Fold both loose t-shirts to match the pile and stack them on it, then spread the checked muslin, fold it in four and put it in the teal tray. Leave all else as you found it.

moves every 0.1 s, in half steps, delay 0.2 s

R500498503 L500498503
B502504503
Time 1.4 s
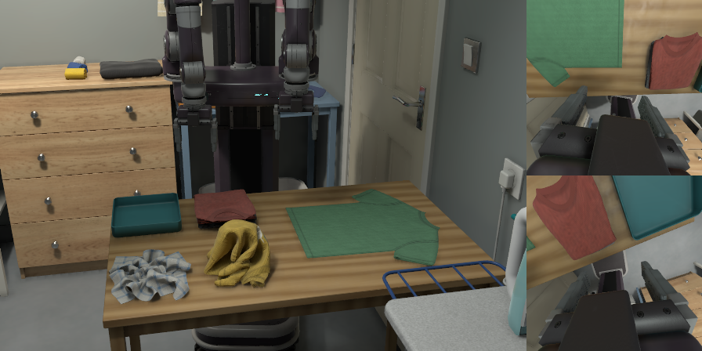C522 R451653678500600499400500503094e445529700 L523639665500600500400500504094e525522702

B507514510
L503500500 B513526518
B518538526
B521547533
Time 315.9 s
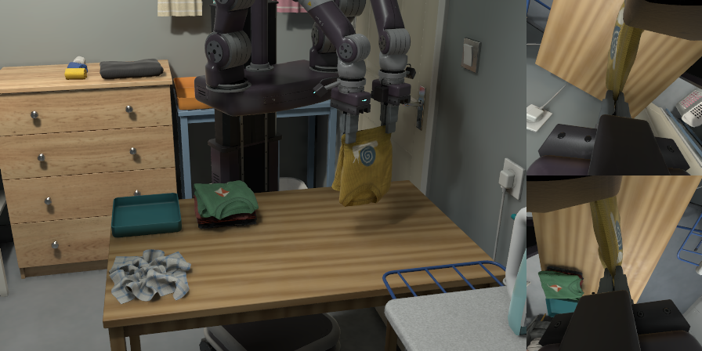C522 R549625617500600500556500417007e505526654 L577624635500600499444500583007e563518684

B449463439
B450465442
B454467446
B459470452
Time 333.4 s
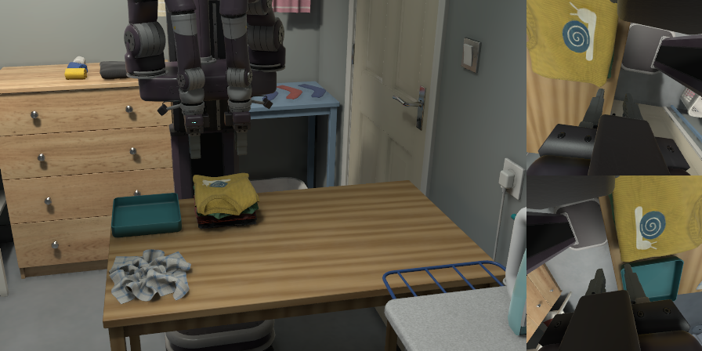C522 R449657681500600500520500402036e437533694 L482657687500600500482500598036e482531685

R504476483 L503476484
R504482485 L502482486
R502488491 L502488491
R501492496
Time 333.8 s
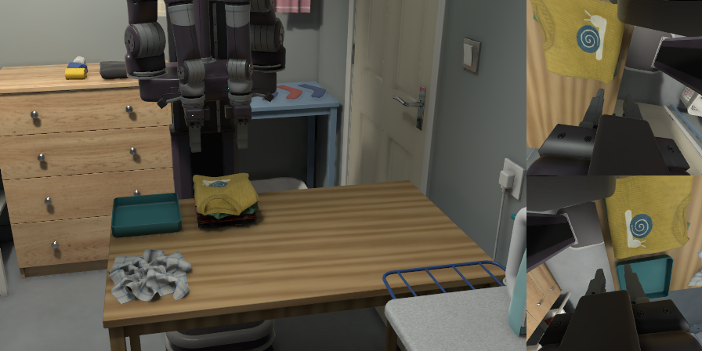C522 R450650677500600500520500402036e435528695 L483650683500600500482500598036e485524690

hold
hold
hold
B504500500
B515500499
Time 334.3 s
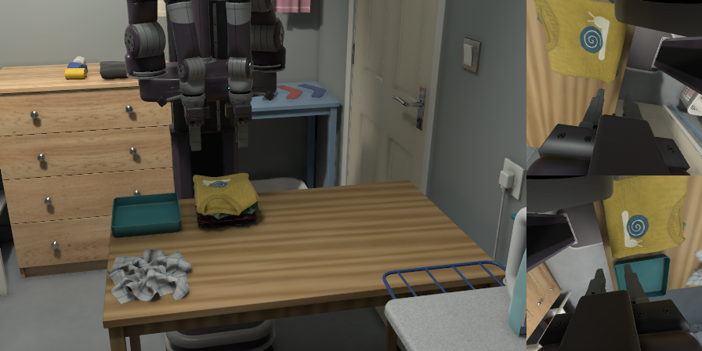C522 R451649675500600500520500402036e434527695 L483649682500600500482500598036e486523691

B529501498
B542501498
B549500498
B549500497
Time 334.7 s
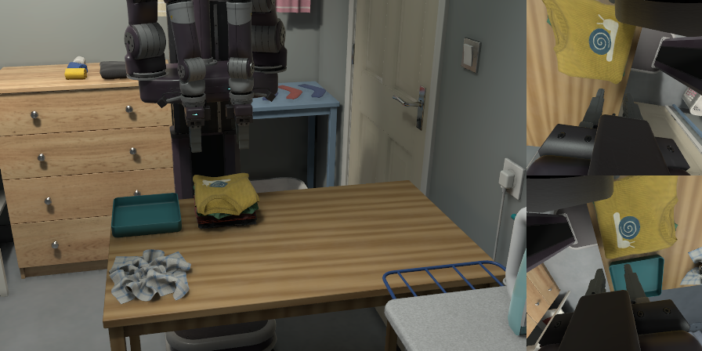C522 R452649668501600499519499402036e435527689 L485649675500600500482500598036e487523684

B544500497
B534500498
R497496513 B519500499
hold
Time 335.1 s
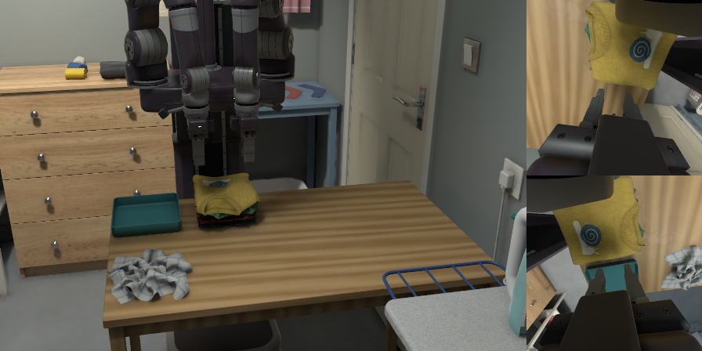C522 R456650645500600501519501402036e439527668 L489650651500600501483499599036e491523663

hold
hold
hold
hold
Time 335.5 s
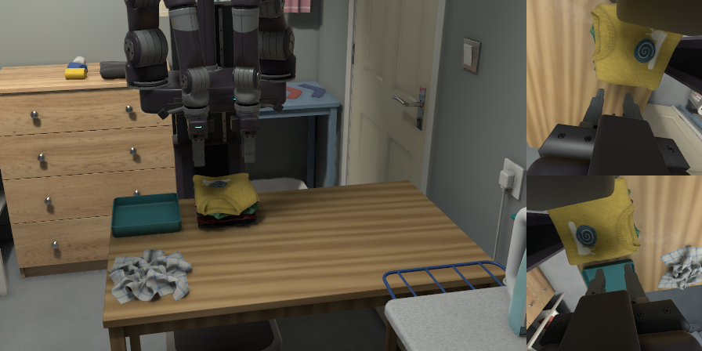C522 R456649645500600500518500402036e440527664 L489649651500600500483500599036e491523659

hold
hold
hold
hold
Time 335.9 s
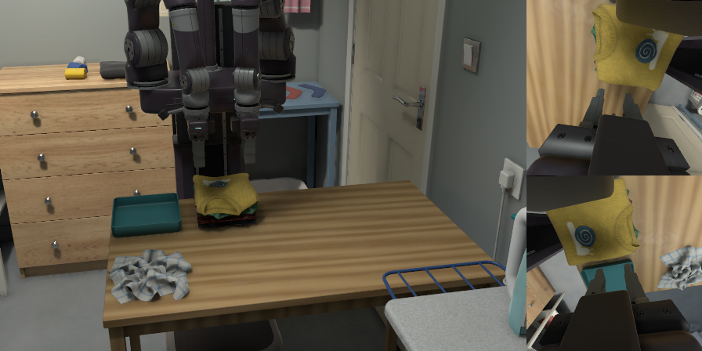C522 R456649643500600500518500402036e440527663 L489650650500600501483499599036e492523659

hold
R492500491 L492500491
R483500480 L483500480500498500500
R473500470500502500500 L472500468500496500500
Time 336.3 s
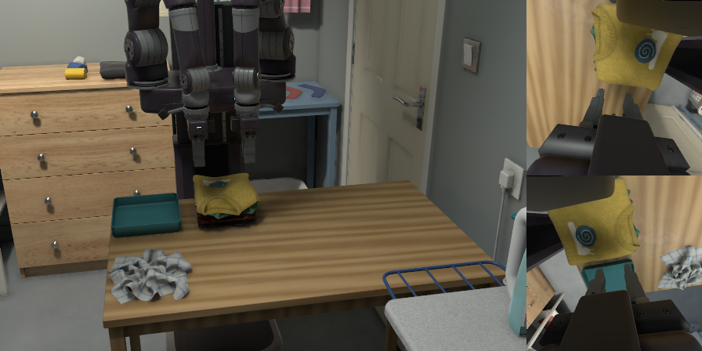C522 R456649644500600500518500402036e440527663 L489649650500600500483500599036e492523658

R464500462 L463500461500496500500
R456502453 L455502451500494500500
R453504445499502502500 L451506446500492500500
R450508442499504502500 L450508442499494502500
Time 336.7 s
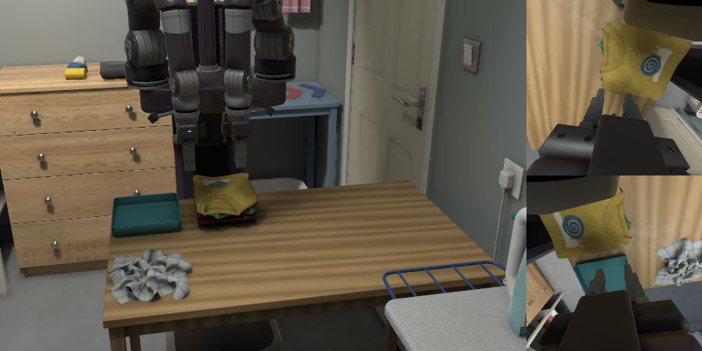C522 R449650636501600500517500402036e436528659 L482650642500600501480499598036e488525658

R450510442 L450510442497494500500
R451510443499502502500 L450510442497492500500
R451512446499502502500 L451512443499492502500
R454514446497502500500 L454516446499494502500
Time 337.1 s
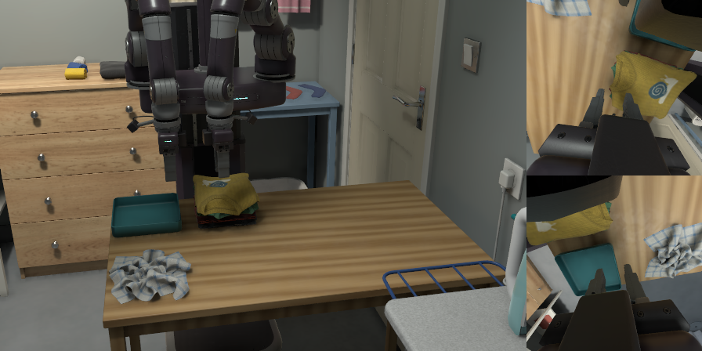C522 R438652623501600501515501401036e430531651 L470652628501600500475500597036e482530655

R456516447499502502500 L457518448499494502500
R457524451499502502500 L457526448499494502500
R459532452499502502500 L459534450499494502500
R460542454499502502500 L462542452499494502500
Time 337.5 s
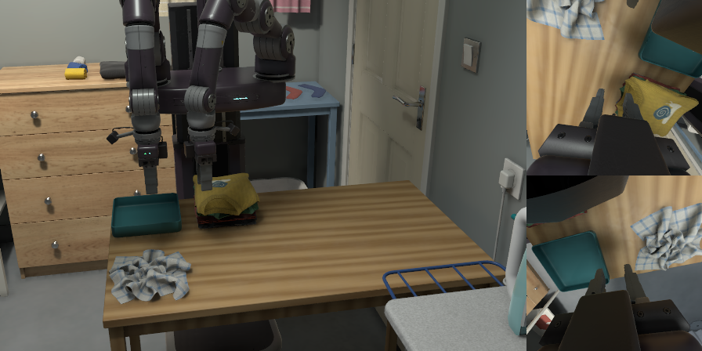C522 R427656610501600501514501401036e423536643 L460656616500600500470500595036e477539650

R462550455497502500500 L463550454497494500500
R465556458497502500500 L464556456497494500500
R468556460499502502500 L467556459499494502500
R473554467499502502500 L473554467499494502500
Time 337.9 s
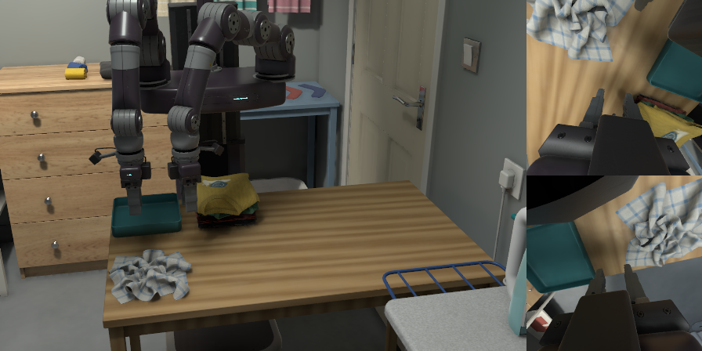C522 R418666600501600501512501401036e417546635 L451667605501600500465500594036e472554645

R479548475 L479548472
R484536482 L484536479499498502500
R492524488 L490526487499498502500
R497510495 L497512495
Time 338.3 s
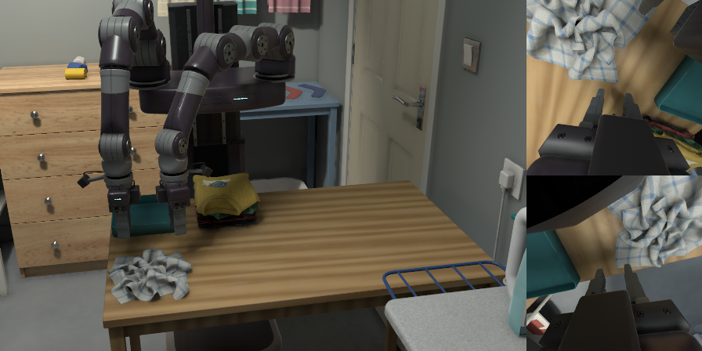C522 R412678593501600501511501401036e413559628 L444678597501600501462499592036e469572642

R500502500
hold
hold
hold
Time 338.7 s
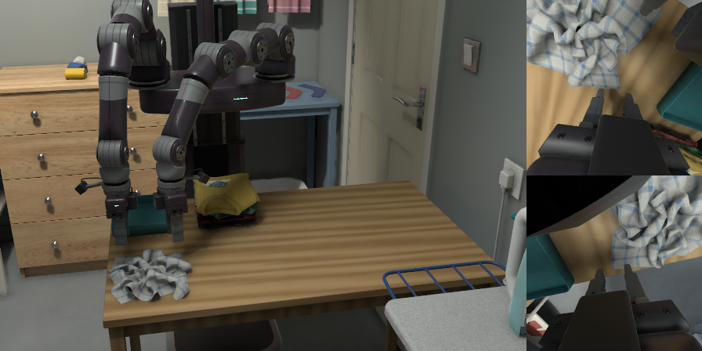C522 R411681592500600500511500401036e412563627 L443680596500600500461500592036e469578642

hold
R499510502499502502500 L502512501
R494524500 L499528502
R493536499 L497536500
R493540496 L497540500497498500500
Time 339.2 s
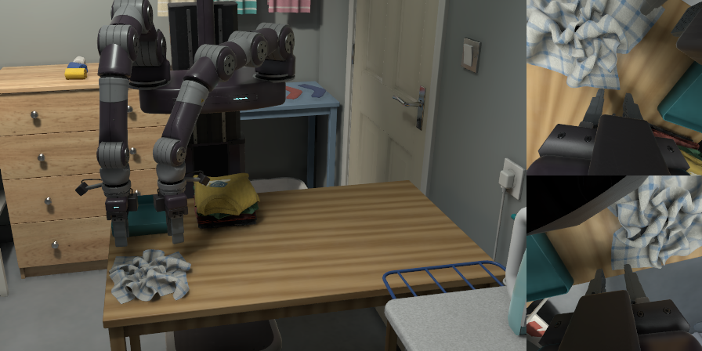C522 R411683592500600500510500401036e412564626 L443683596500600500461500592036e469579642

R494536498 L497538500
R496526499 L497530500
R497514500 L499514502
hold
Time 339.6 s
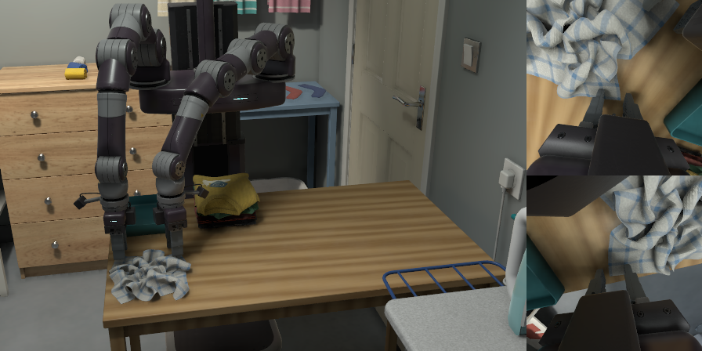C522 R409691591500600500510500401036e411572625 L442691595500600500460500592036e469590643

R502498504
hold
hold
hold
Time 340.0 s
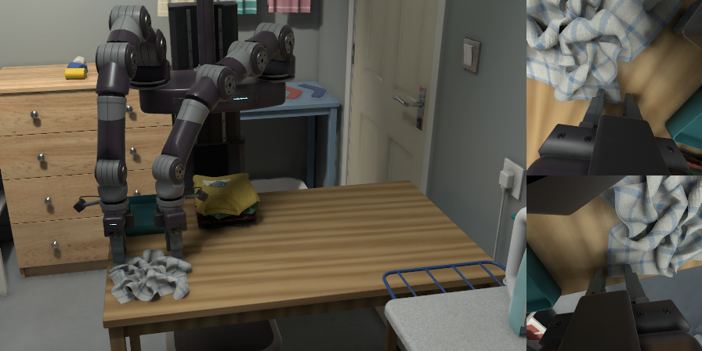C522 R409693591500600500510500401036e411574624 L442693595500600499460501592036e469593644

L503500503
R502500501 L503502503
R502504501 L502504504
R500504503 L500504503
R500502503 L500504503
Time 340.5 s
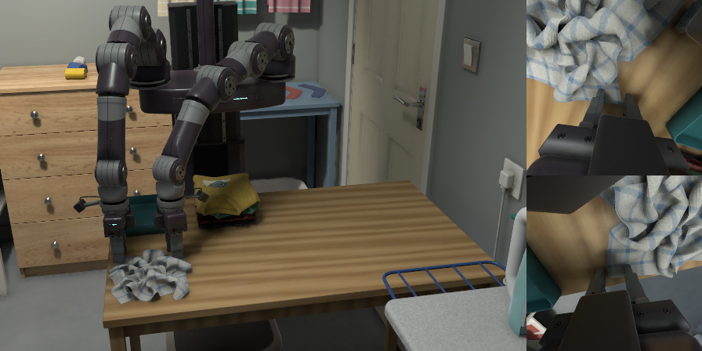C522 R409693591500600500510500401036e411574624 L442693595500600499460501592036e469593644

R502502501
R502504501
hold
hold
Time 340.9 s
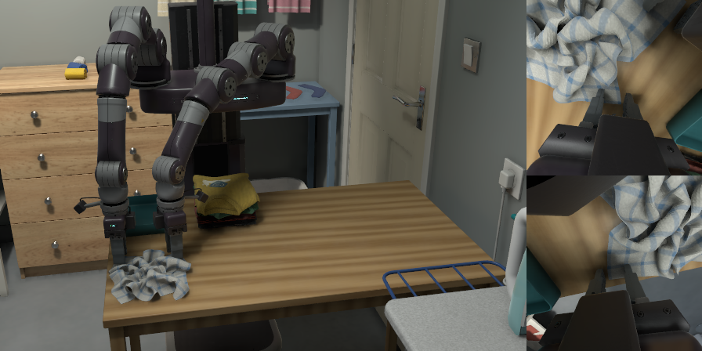C522 R409694591500600500510500401036e411575624 L442694595500600499460501592036e469594644

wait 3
R502504501500500500496 L502504501502500501496
R503504497 L504504498
R501502496503500500496 L505504497500500500494
R501502496 L505504497
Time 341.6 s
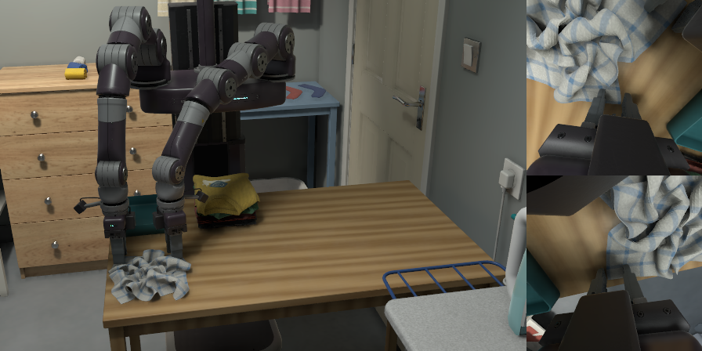C522 R409694590500600499510499401031e411575624 L442694595500600499460501592032e469595644

R501504498500500500495 L504504501503500500497
R501504498 L504504501
R503502500500500500497 L504504501500500500496
R501502498 L504504498
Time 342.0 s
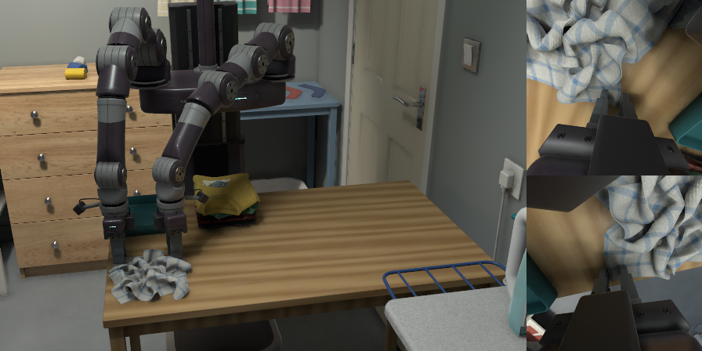C522 R409694589500600499510499401023e411576624 L442694594500600500460501592023e470597644

R501502498502500501496 L504504501500500500496
R501504498 L506504500
R503504500500500500496 L504504501502500501496
R501504498 L504504501
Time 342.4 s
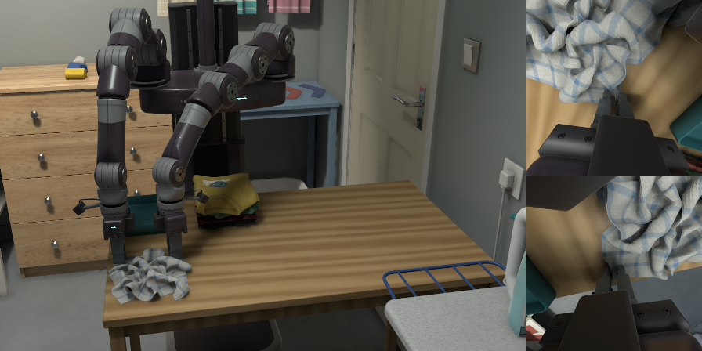C522 R409694588499600499510499401015e411576624 L443694593500600499460501592015e470598644

R502502501501500498495 L504504501500500500494
R503502500501500498495 L504504501500500500494
R502504501
hold
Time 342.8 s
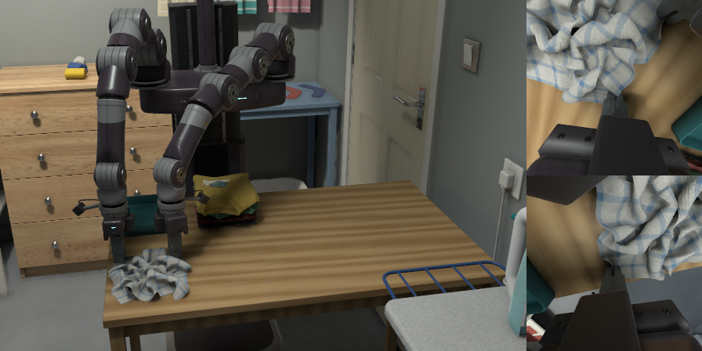C522 R409694588500600499510499401003e411576623 L443694592500600499460501592003e471599644

hold
hold
R502502501
hold
R502504501
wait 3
R502502501 L503506503
hold
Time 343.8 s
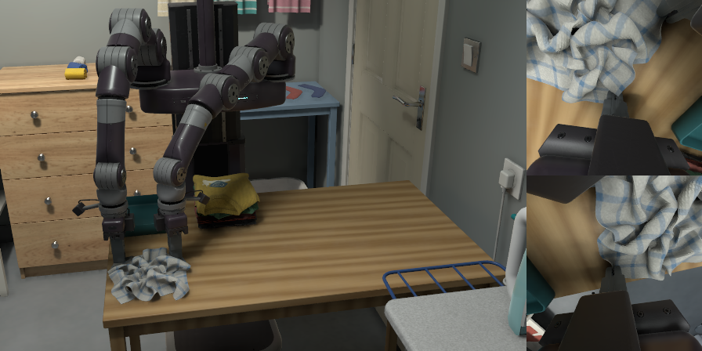C522 R409694588500600500510500401003e411576623 L443693592500600499460501592003e471599644

R502504501
L503504505
hold
hold
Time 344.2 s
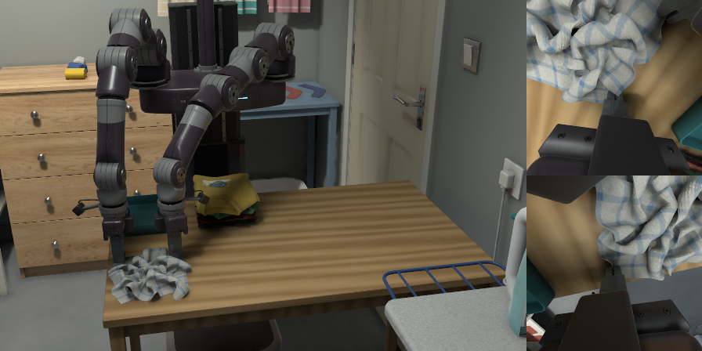C522 R409694588500600500510500401003e411576623 L443693592500600499460501592003e471599644

hold
R502502501
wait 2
R502504501
L503506503
hold
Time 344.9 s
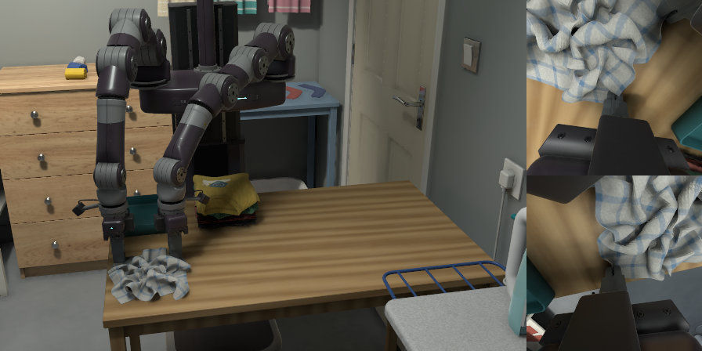C522 R409694588500600500510500401003e411576623 L443693592500600499460501592003e471598644

R502502501 L503504505
hold
R502504501
hold
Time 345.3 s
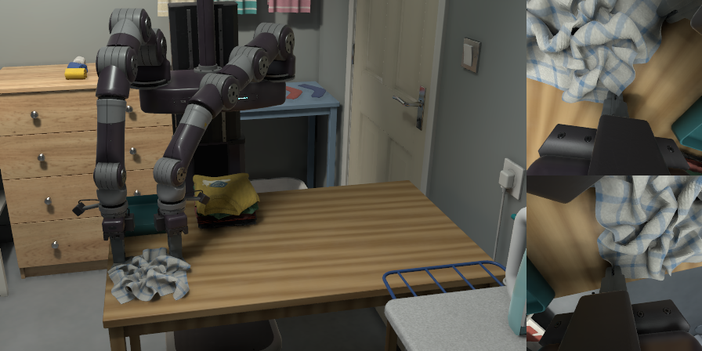C522 R409694588500600500510500401003e411576623 L443694592500600499460501592003e471599644

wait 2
R502502501
L503506503
hold
R502504501 L503504505
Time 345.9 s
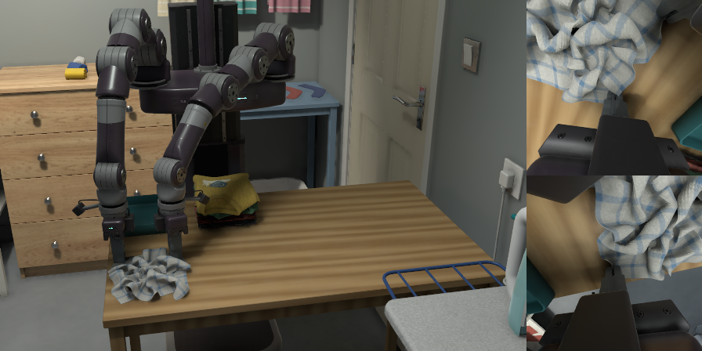C522 R409694588500600500510500401003e411576623 L443694592500600499460501592003e471598644

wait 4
R502502501
L503506505
hold
R502504501
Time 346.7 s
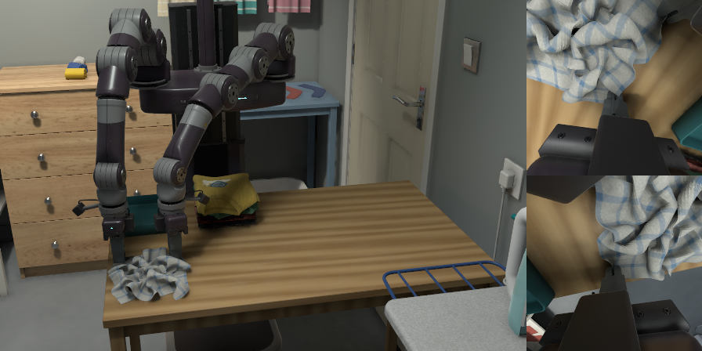C522 R409694588500600500510500401003e411576623 L443693592500600499460501592003e471599644

L503504505
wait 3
R502502501 L502506504
hold
hold
R502504501 L503504505
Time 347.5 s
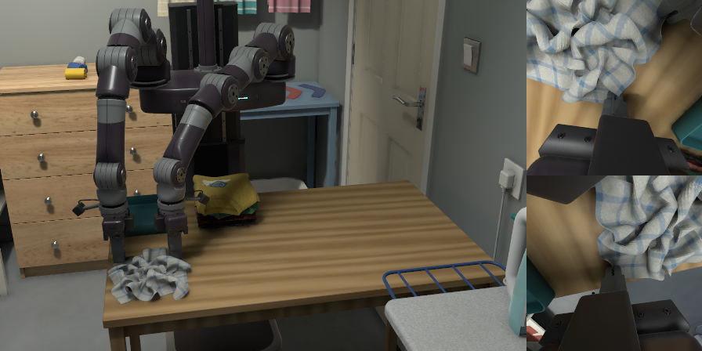C522 R409694588500600500510500401003e411576623 L443694592500600499460501592003e471599644

hold
hold
R503494500 L506496502501502498500
R503482500 L507484501
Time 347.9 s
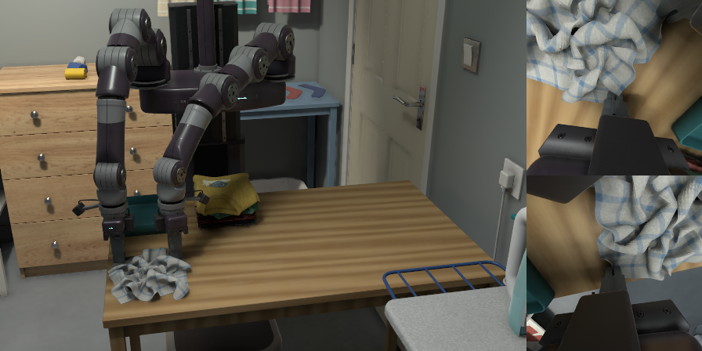C522 R409694588500600500510500401003e411576623 L443693592500600499460501592003e471598644

R504466495 L508466499500502500500
R505452497 L512450502500504500500
R508440496500498503500 L516440503502506501500
R510434498 L520434501502506501500
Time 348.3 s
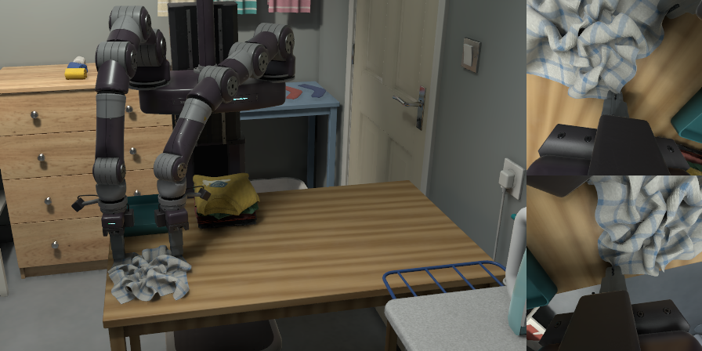C522 R409689586500600500510500401002e411573624 L444689592501600500462501592003e471593643

R511430496500498500500 L524430502500506500500
R513428497501498498500 L527426505501506498500
R517426501 L532422506503506500500
R522424502502498501500 L538422508
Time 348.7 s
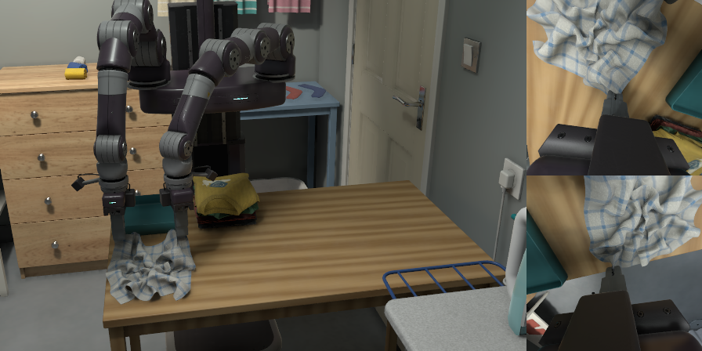C522 R411674585500600499512499401002e413561626 L449674592500600500466500594003e472575641

R526424503 L543424510500504500500
R530426504500498500500 L547426513500506500500
R532428506 L549428513501506498500
R532432506500498500500 L551430511501504498500
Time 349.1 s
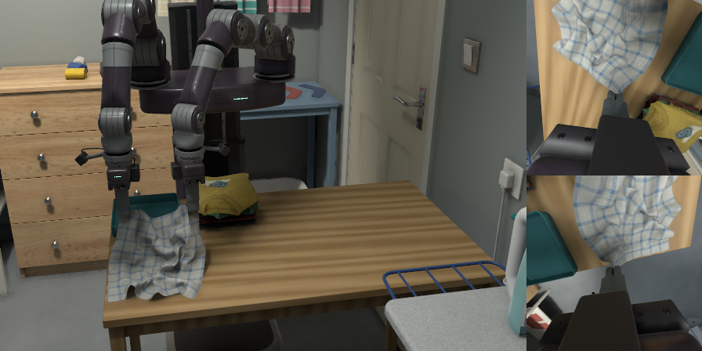C522 R416657586499600500513500401002e415548630 L457658593500600500470500595003e477557642

R535434506500496500500 L552434510501504498500
R536438507 L552436512501506498500
R538440508503498500500 L552438512
R539442509 L555440512500504500500
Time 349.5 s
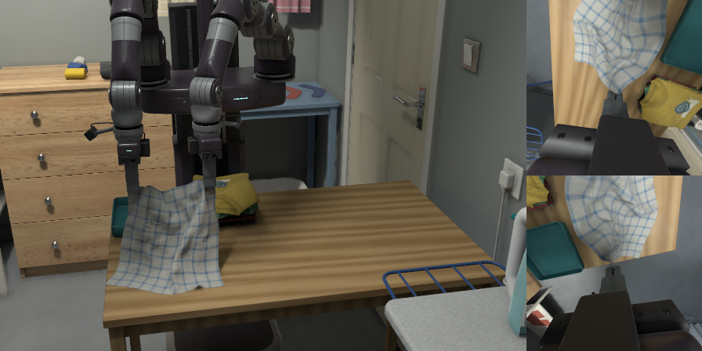C522 R424643587499600499515499401002e419537636 L468643595500600500474500597003e484542645

R542444512500498500500 L557442514
R545446512 L557444514501502498500
R547448513 L558446515501504498500
R550450516501498498500 L558448518
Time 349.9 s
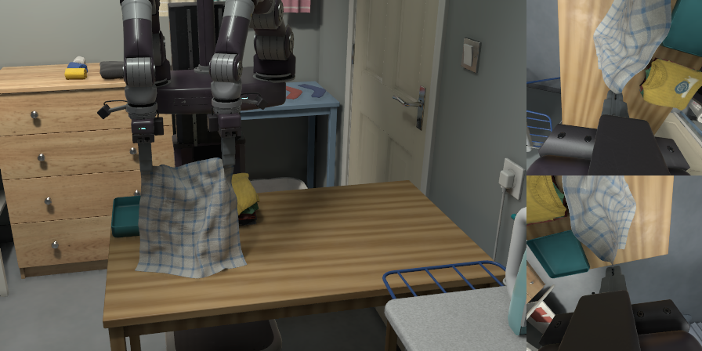C522 R433630589499600499516500401002e423530642 L480630598500600500476500597003e492531650

R551452517 L558452518500502500500
R550456516 L558454518500502500500
R548460514500498500500 L557460516501504498500
R545464515 L552464515
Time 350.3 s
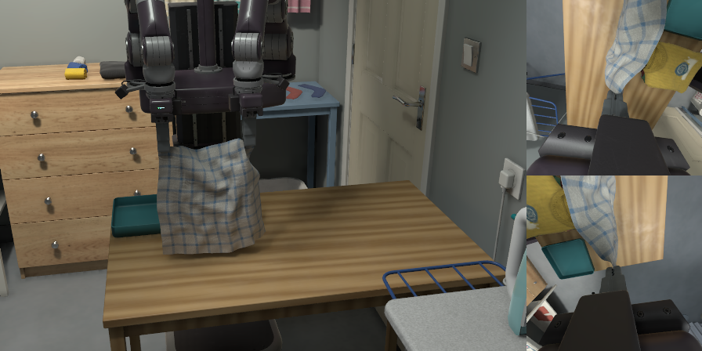C522 R444619591500600500517500402002e428524647 L493619601500600500479500598003e500522656

R540472515e516484506 L545470515e514490509
R534478513e514486502 L537476512500502500500
R525484508e512494502 L528482510
R515488507e507498501 L519488508
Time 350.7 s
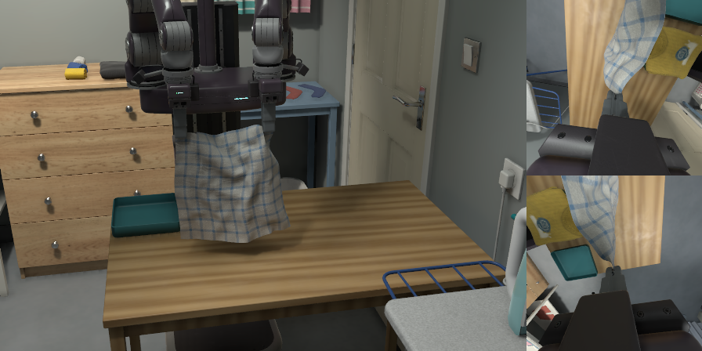C522 R453612594499600499518500402002e431520650 L504612604500600500481500598003e506517661

R508494506e504498501 L509494505
Re502500494
hold
R499498502
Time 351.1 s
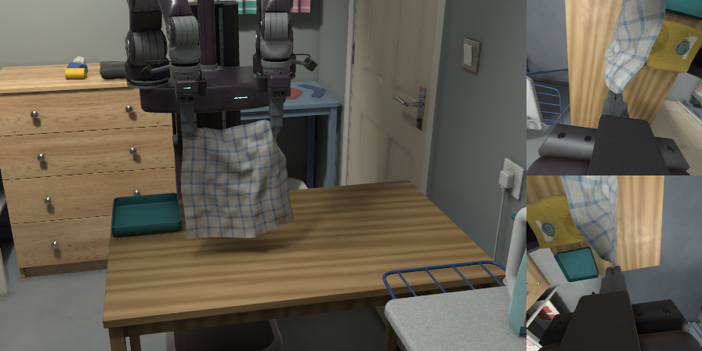C522 R457610595500600500518500402002e433519651 L508610605500600500481500598003e508515663

hold
hold
hold
hold
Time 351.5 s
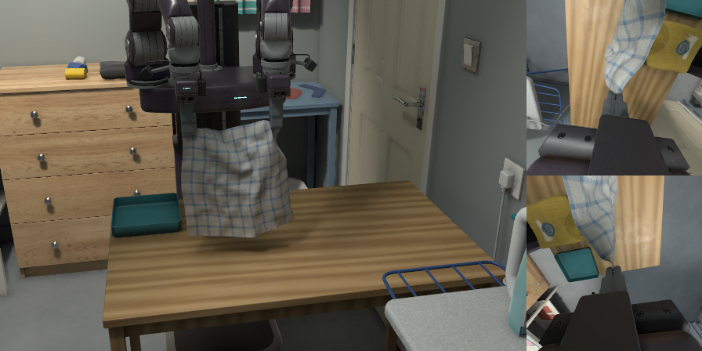C522 R457610595500600500518500402002e433519651 L508610605500600500481500598003e508515663

hold
hold
hold
hold
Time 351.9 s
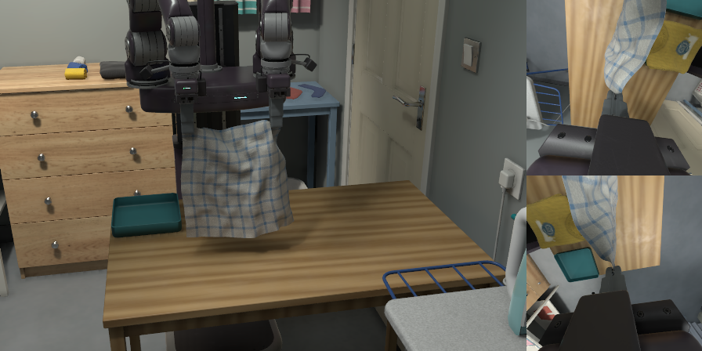C522 R456610595500600500518500402002e433519651 L508610605500600500481500598003e508515663

hold
hold
hold
hold
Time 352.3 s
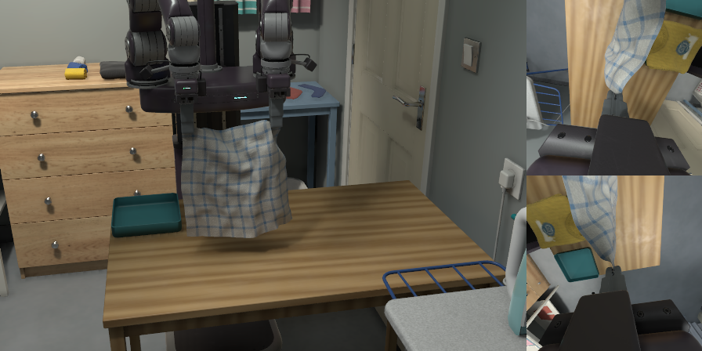C522 R456610595500600500518500402002e433519651 L508610605500600500481500598003e508515663

hold
hold
hold
hold
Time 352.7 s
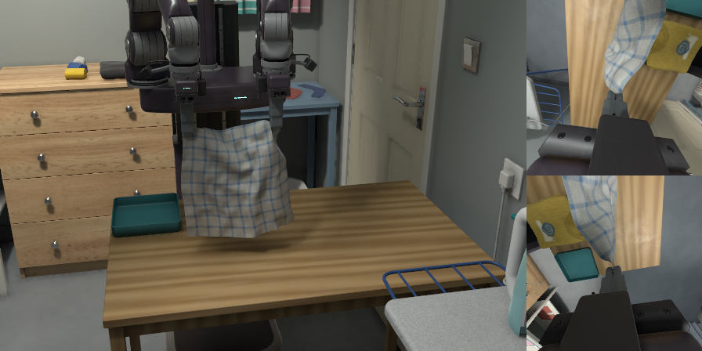C522 R456610595500600500518500402002e433519651 L508610605500600500481500598003e508515663

hold
hold
hold
hold
hold
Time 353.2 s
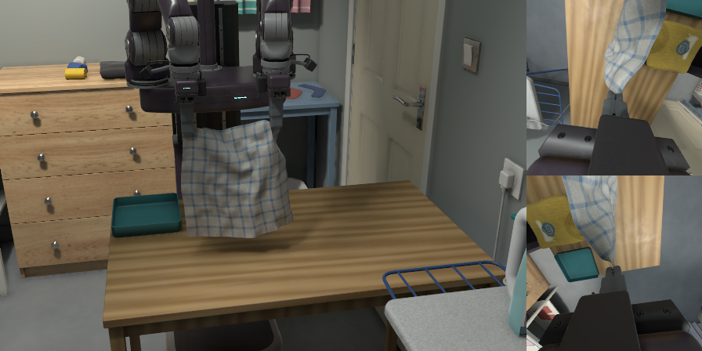C522 R456610595500600500518500402002e433519651 L508610605500600500481500598003e508515663

hold
hold
hold
B500505500
B499514500
